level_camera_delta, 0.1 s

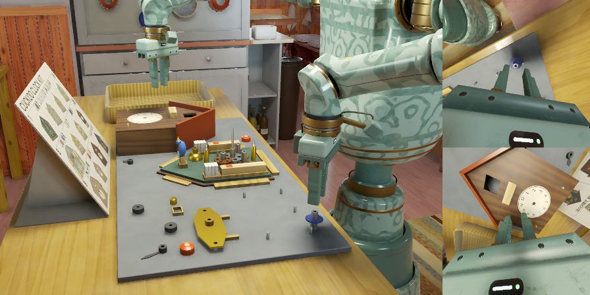R -173 301 1269, 0 100 0, -69 0 -73, 21. L 173 389 761, 0 100 -1, -45 0 -89, 29. Base. Camera 475, 0 36 93, 100 1 0

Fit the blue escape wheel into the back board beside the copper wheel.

R500500500 L500503500500500500500 B500500500
